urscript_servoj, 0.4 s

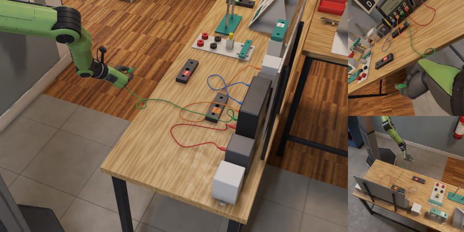R joints -58 63 79 -48 -113, 79 -731 67, 52 -75 -40, -80 -27 -54, 1, tips 17 36 124, 16 58 126, 7 44 63, -10 43 56. Torso joints 805. Base. Camera -1024 -149 1042, 57 -42 -71, -59 -80 0
servoj([-1.0180, 1.0988, 1.3742, -0.8309, -1.9713])
rq_move(253)
set_thumb([0.017, 0.036, 0.124])
set_index([0.016, 0.058, 0.126])
set_middle([0.007, 0.044, 0.063])
set_ring([-0.010, 0.043, 0.056])
set_torso([0.805])
set_base([0.000, 0.000, 0.0000])

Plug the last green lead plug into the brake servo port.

servoj([-1.0235, 1.1077, 1.4083, -0.8410, -1.9200])
rq_move(254)
set_thumb([0.016, 0.050, 0.119])
set_index([0.018, 0.044, 0.121])
set_middle([0.007, 0.045, 0.063])
set_base([0.000, 0.000, 0.0003])
